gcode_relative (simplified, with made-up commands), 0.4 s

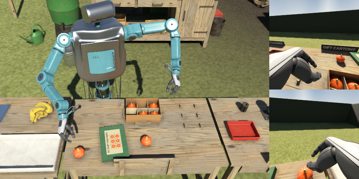R 625 -288 165, 41 46 -79, 74 -67 0, 10, tips 15 29 125, 15 65 126, 7 43 74. L 422 440 224, 21 -58 -79, -94 -34 0, 10, tips 15 -29 124, 15 -65 126, 6 -43 74. Base. Camera 1596 -158 1468, -70 20 -69, 25 97 2

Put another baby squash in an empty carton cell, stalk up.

T1 G91 G1 X0.3 Y-0.1 Z-22.7 A0.0 B0.0 C0.0 S10.1
T2 G91 G1 X0.0 Y0.5 Z-21.9 A0.0 B0.0 C0.0 S10.0
